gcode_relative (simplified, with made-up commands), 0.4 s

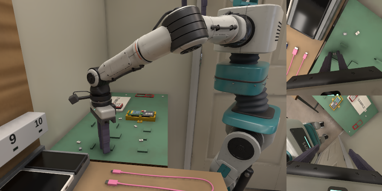R 313 -27 504, -4 -11 -99, 92 -40 1, 128. L 336 586 15, 0 0 -100, 94 -35 -1, 23. Base. Camera -126 938 388, 60 -74 -30, -78 -63 0

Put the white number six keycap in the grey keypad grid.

T2 G91 G1 X0.3 Y-0.4 Z4.5 A0.0 B0.0 C0.0 S11.8
